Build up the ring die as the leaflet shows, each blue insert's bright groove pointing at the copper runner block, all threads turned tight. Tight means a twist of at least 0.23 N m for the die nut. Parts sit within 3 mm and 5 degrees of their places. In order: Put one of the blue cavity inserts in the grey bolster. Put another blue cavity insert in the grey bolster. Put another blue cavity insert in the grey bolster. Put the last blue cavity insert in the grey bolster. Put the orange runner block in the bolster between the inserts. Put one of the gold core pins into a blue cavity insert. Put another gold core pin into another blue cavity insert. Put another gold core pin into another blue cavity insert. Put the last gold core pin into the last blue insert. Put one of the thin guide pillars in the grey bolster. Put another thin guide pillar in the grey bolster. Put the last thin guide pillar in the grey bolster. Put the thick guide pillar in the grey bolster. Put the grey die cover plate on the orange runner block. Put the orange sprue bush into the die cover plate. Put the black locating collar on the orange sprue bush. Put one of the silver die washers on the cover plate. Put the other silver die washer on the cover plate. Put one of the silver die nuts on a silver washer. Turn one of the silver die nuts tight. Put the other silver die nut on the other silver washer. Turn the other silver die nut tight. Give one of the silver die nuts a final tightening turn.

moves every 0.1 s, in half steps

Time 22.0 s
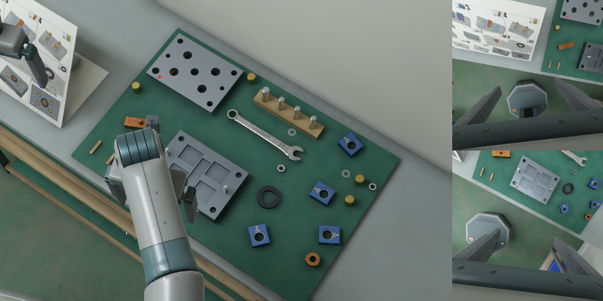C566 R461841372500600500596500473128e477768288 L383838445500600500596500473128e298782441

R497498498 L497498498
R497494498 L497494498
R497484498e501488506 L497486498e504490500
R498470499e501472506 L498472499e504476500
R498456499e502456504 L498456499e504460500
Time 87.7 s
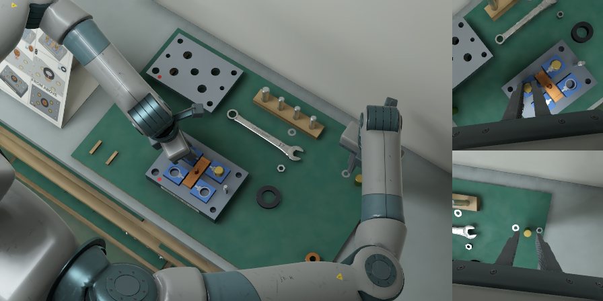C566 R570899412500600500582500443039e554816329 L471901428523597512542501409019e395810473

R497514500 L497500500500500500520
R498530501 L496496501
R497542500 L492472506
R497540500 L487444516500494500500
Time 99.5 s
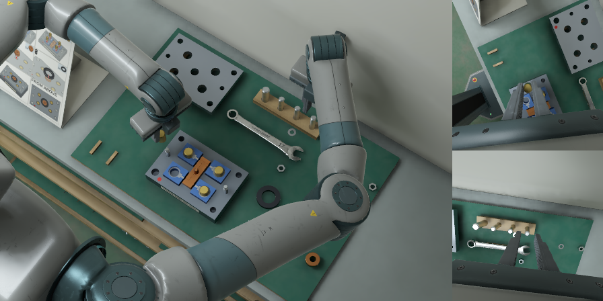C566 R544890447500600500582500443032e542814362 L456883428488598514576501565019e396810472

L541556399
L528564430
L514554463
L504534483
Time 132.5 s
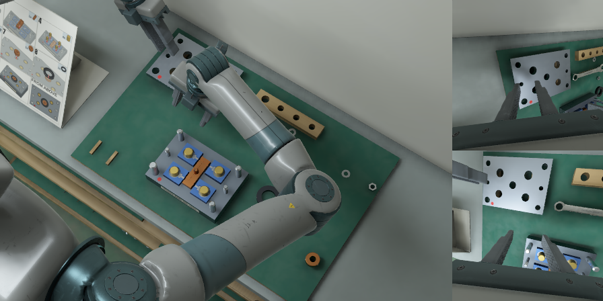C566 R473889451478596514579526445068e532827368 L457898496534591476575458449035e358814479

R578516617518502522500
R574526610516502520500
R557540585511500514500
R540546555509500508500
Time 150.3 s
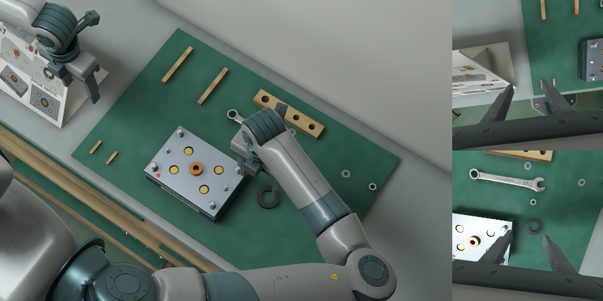C566 R512890405499600500582501443074e552821329 L411874455499600500582501443068e331793481

R535592486
R518574493
R506544498
R502520499
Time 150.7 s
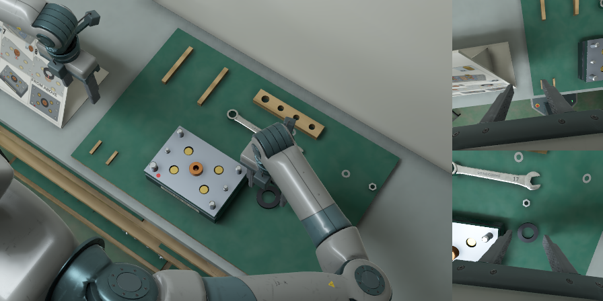C566 R517904403499600500582501443074e551826325 L411875455499600500582501443068e332793481

hold
hold
hold
R499516498
R499532498
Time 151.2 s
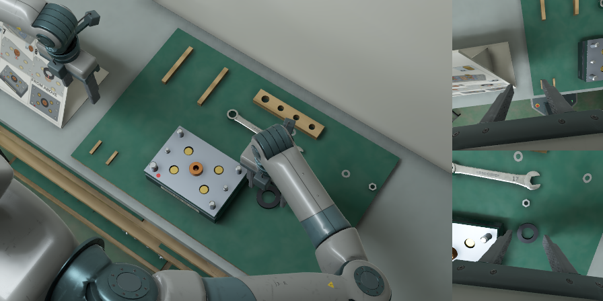C566 R517905403500600500582500443074e550826325 L411875455499600500582501443068e332793481

R499540498
R502538499
R500526497
hold
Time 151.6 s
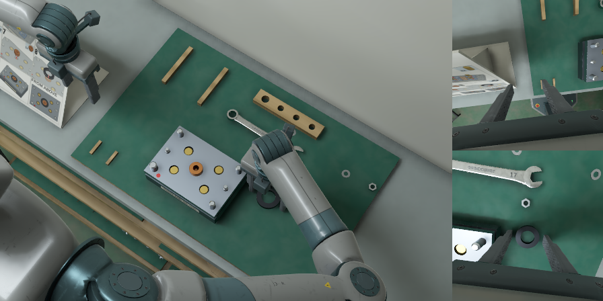C566 R517911403500600500582500443074e549829325 L411875455499600500582501443068e332793481

hold
hold
hold
R499498498500500500472
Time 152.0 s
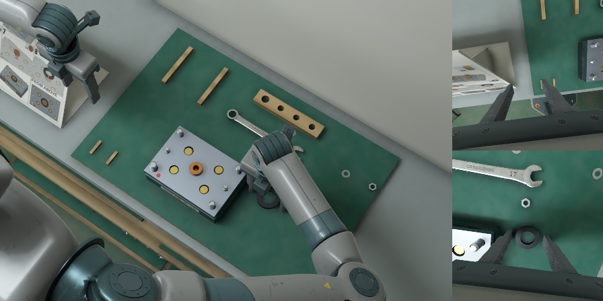C566 R517912403500600500582500443071e549830325 L411875455499600500582501443068e332793481

hold
hold
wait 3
R500482500
R500456500
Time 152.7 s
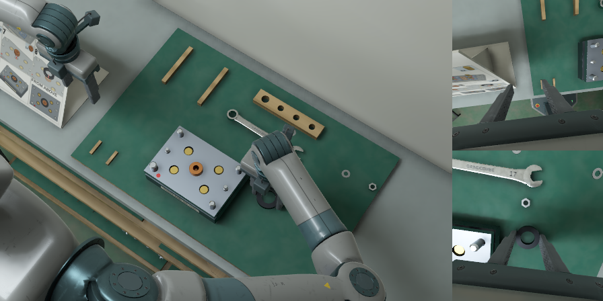C566 R517911403500600500582500443055e549829325 L411875455499600500582501443068e332793481

R496422501e516466507
R490394500e520454515
R471382506e517454527
R449382513
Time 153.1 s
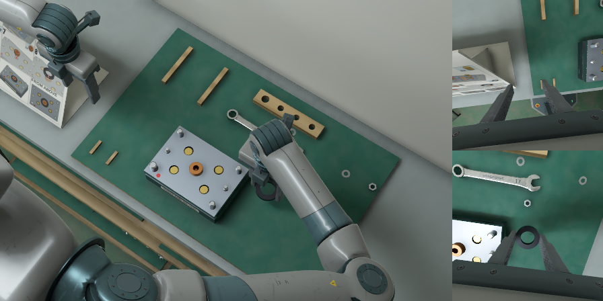C566 R516896404500600501582501443055e552823326 L411875455499600500582501443068e332793481

R421402521
R396428528
R380458531
R373480534
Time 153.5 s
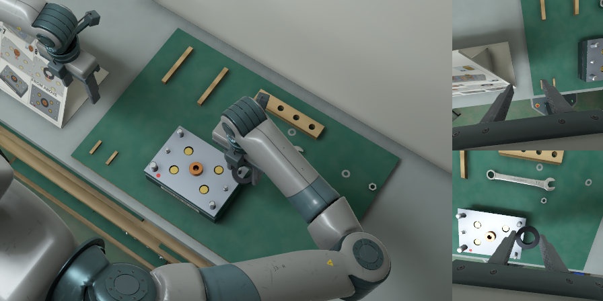C566 R503884407500600500582500443055e549822339 L411875455499600500582501443068e332793481

R373504534500500500500
R375526533
R397546525
R429554517e453538541
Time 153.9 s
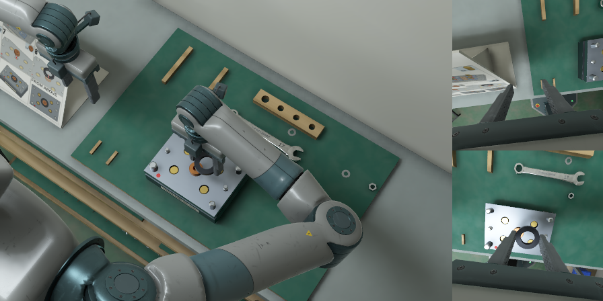C566 R482885414500600500582500443055e539829355 L411875455499600500582501443068e332793481

R462548508
hold
hold
hold
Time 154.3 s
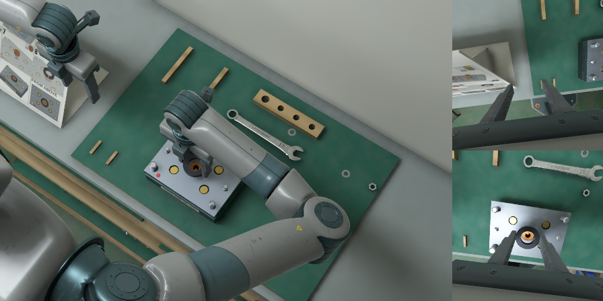C566 R475893416500600500582500443055e536832357 L411875455499600500582501443068e332793481

hold
R499498498
R499500498
R500506497
R500512497
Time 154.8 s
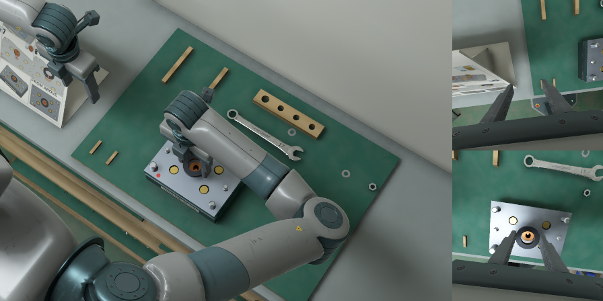C566 R475893416500600500582500443055e536832357 L410875455499600500582500443068e332793481

R502518496
R500520497
R500522497
R500522497
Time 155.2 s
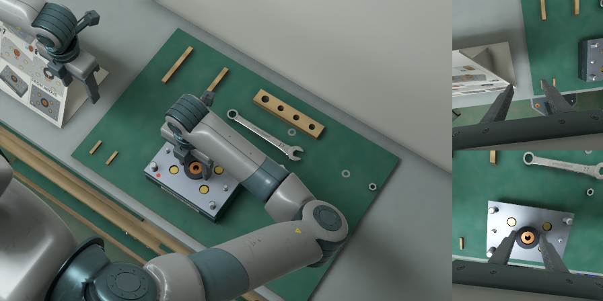C566 R475897416500600500582500443055e535834356 L411875455499600500582501443068e332793481

hold
R500506497
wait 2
R500500497500500500515
R502496499
R507472502
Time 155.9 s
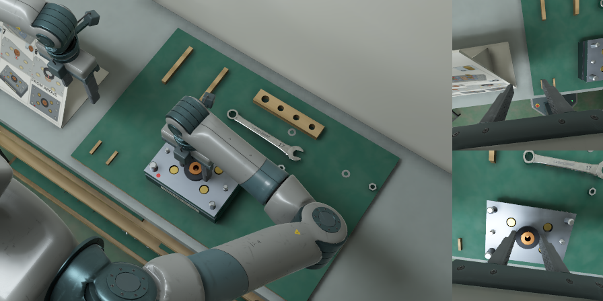C566 R475898416500600500582500443055e535835355 L410875455499600500582501443068e332793481

R518444509
R545422523
R574422537
R599436551
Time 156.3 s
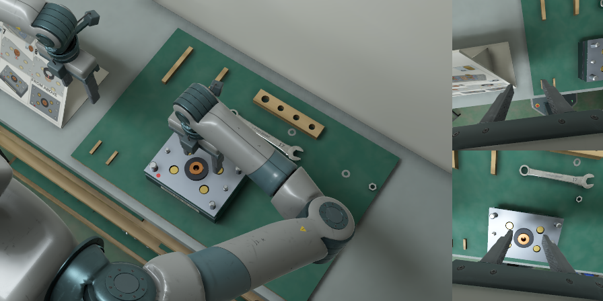C566 R481888419500600500582500443070e538829356 L410875455499600500582500443068e332793481

R614454560
R622474563e527450498
R624486566
R626500565
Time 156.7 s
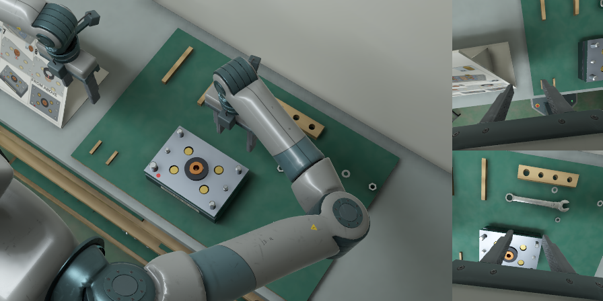C566 R499883428499600500582500443070e543820356 L411875455499600500582501443068e332793481

R624512563
R620530562
R614550560
R595578549
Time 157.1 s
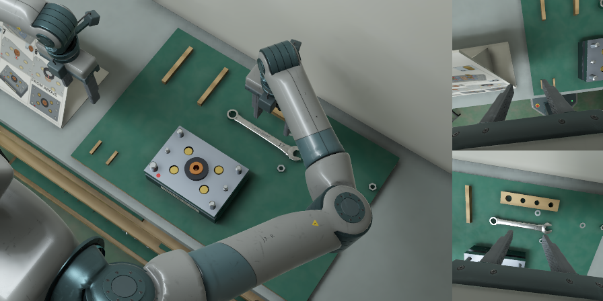C566 R522887440499600499582501443070e543818358 L411875455499600500582501443068e331793481

R574600537
R543602521
R523586509
R507554502
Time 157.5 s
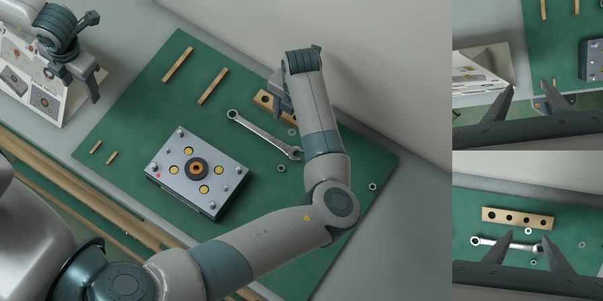C566 R532901445499600499582501443070e538823361 L411875455499600500582501443068e332793481

hold
R499508498
hold
R499500498502500499500
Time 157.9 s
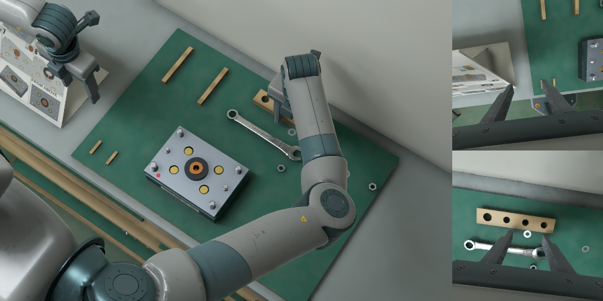C566 R532906446500600500582500443070e538825361 L411875455499600500582501443068e331793481

hold
hold
R499498498500500500460
hold
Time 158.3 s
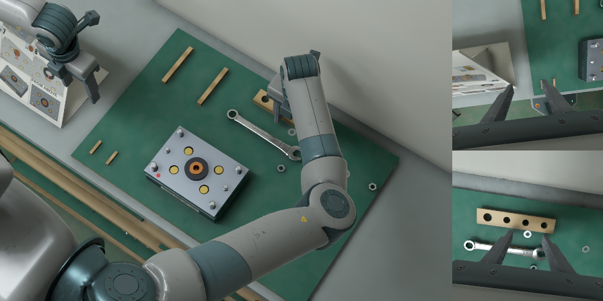C566 R532906446500600500582500443058e538825361 L411875455499600500582501443068e331793481

hold
hold
R500506497e498496507
R500518497
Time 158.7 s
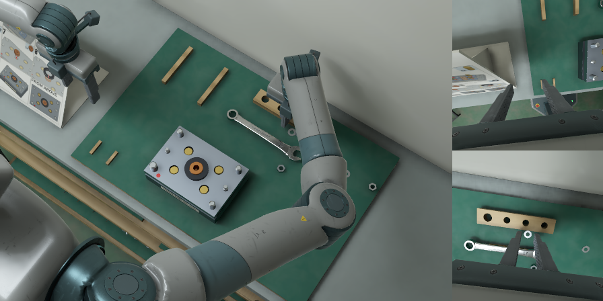C566 R532906446500600500582500443030e538825361 L411875455499600500582501443068e331793481

R500530497
R499532498
R499526498
hold
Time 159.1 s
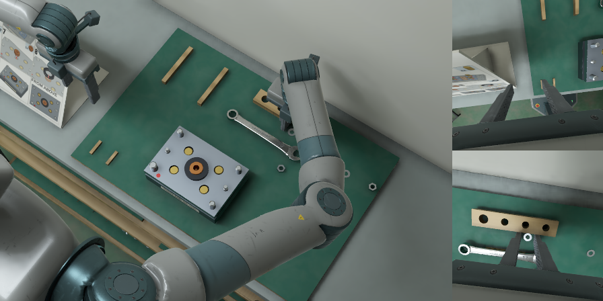C566 R532912446500600500582500443030e536826362 L411875455499600500582501443068e331793481

hold
hold
hold
R500502497500500500497
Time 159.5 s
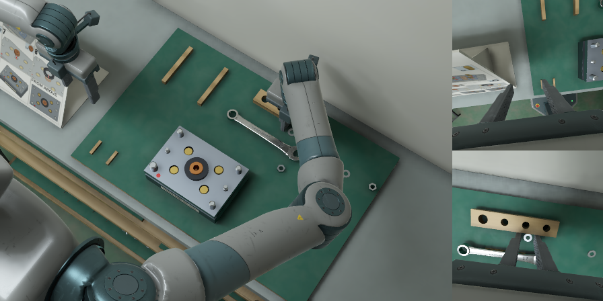C566 R532912446500600500582500443030e536827362 L410875455499600500582501443068e331793481

R500502497500500500496
R500502497500500500497
hold
R500502497500500500497
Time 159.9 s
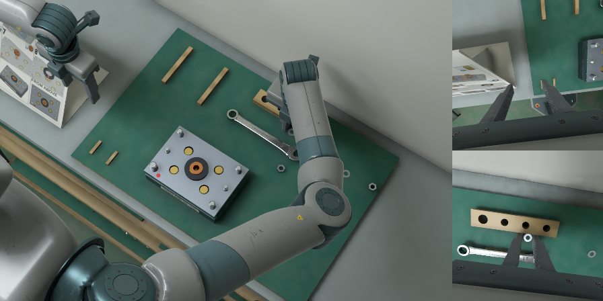C566 R532912446500600500582500443020e536827362 L410875455499600500582501443068e332793481

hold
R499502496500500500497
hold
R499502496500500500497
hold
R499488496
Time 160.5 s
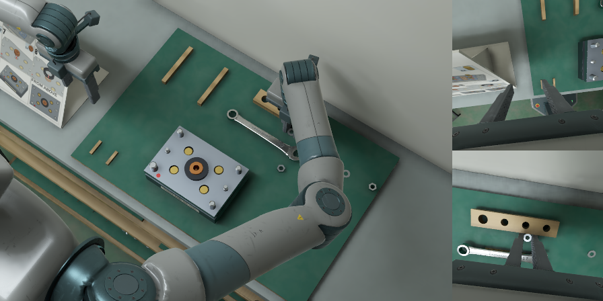C566 R532912446500600500582500443018e536827362 L411875455499600500582501443068e332793481

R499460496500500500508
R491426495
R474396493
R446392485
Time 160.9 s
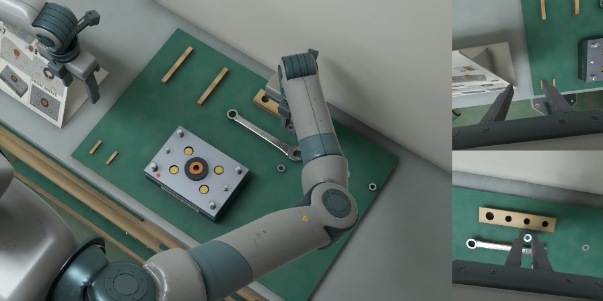C566 R531905446500600501582500443018e539823360 L411875455499600500582501443068e331793481

R421400477
R396424471e505482503
R382444467e496492511
R373464465e489504515
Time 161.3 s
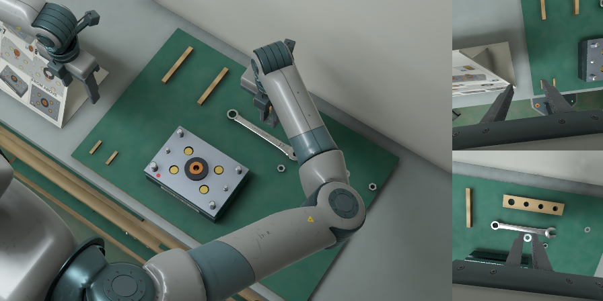C566 R515888442501600501582500443018e541819360 L411874455499600500582501443068e331793481

R367480464
R363490462
R363496462
R366500463
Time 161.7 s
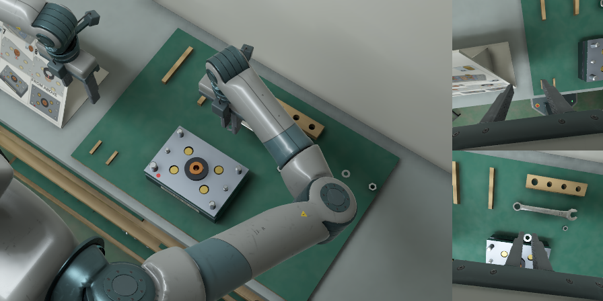C566 R493886436501600501582500443018e537823363 L411875455499600500582501443068e332793481

R366504463
R369508463
R369514463e443536541
R385524467e445536534
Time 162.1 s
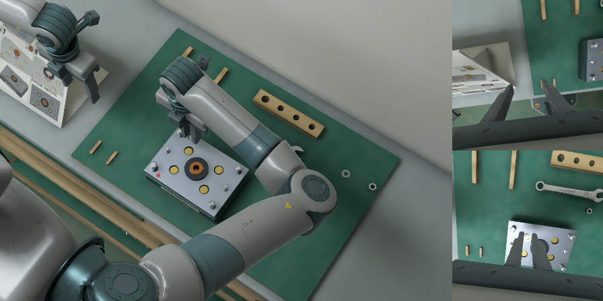C566 R473887432500600500582500443018e529829370 L410875455499600500582501443068e332793481

R412532474e454534522
R445532483e468528511
R473520489e484516503
hold
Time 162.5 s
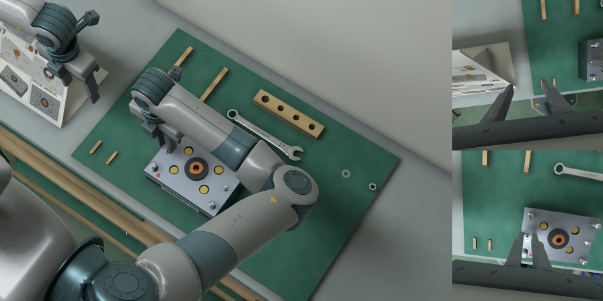C566 R458892428500600500582500443018e522834373 L410875455499600500582500443068e332793481

hold
hold
hold
R500506497500500500490
R500514497
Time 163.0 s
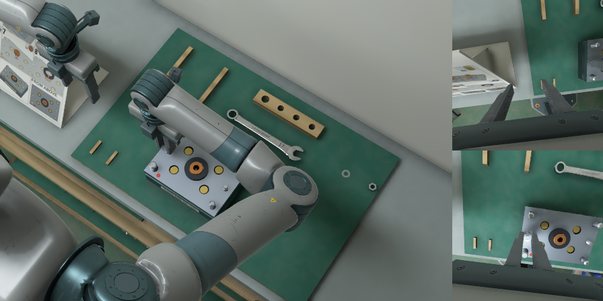C566 R458893428500600500582500443018e522834373 L410875455499600500582500443068e332793481

R500520497
R502520499
R500522497
R500522497
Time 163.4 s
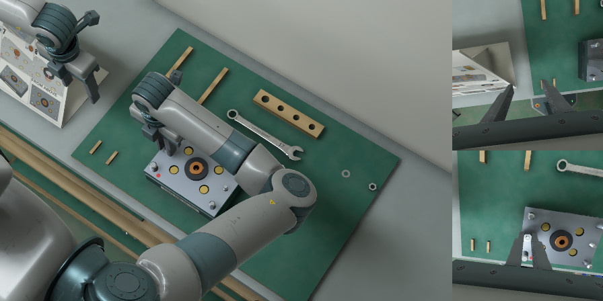C566 R458896428500600500582500443017e522836372 L410875455499600500582500443068e332793481

R500516497
hold
hold
hold
hold
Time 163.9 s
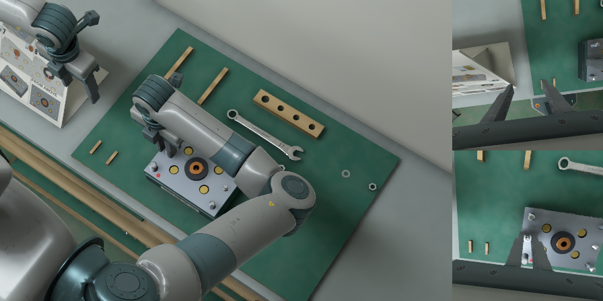C566 R458898428500600500582500443017e521837371 L410875455499600500582500443068e332793481

R500500497500500500521
R500494497
R507472496
R517446496
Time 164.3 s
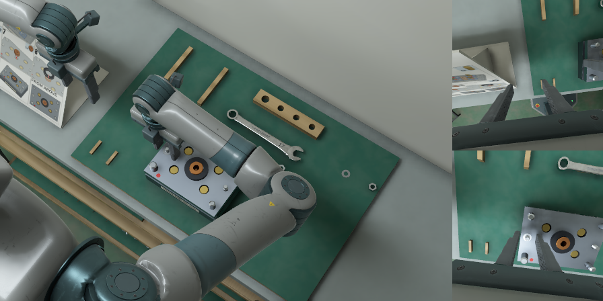C566 R458898428500600500582500443038e522836371 L410875455499600500582500443068e332793481

R547428495
R578424491
R606438488
R622452488
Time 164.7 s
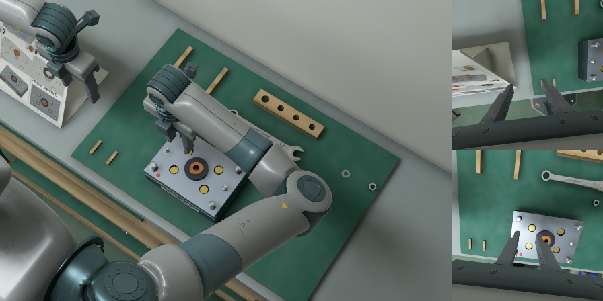C566 R469886427500600501582500443038e530829368 L410875455500600500582500443068e332793481

R631470486e573456435
R634482486e568458431
R635490488
R635494488
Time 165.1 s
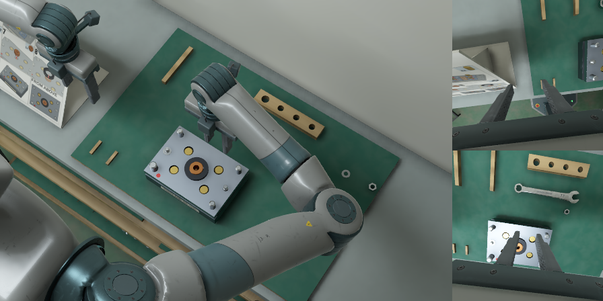C566 R491882425500600500582500443038e542823356 L411875455499600500582500443068e331793481

R635496488
R636498486
R635498485
R634500486
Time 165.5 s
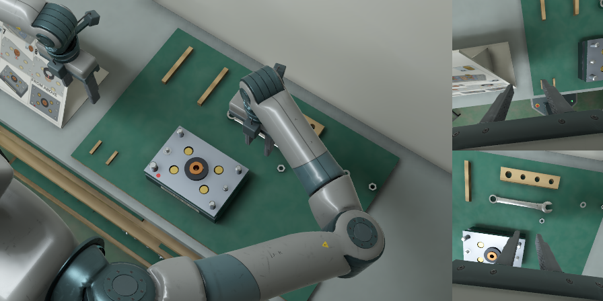C566 R514882423500600500582500443038e549818345 L411875455499600500582500443068e331793481

R634500486
R633502489
R634510486e519478464
R632520487
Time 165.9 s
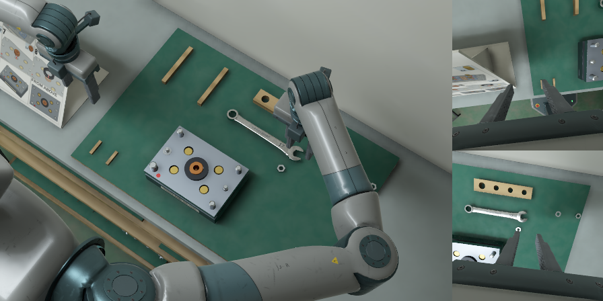C566 R537883421499600500582500443038e553814337 L411875455499600500582501443068e331793481

R626536487
R618554489
R596578491
R573596492
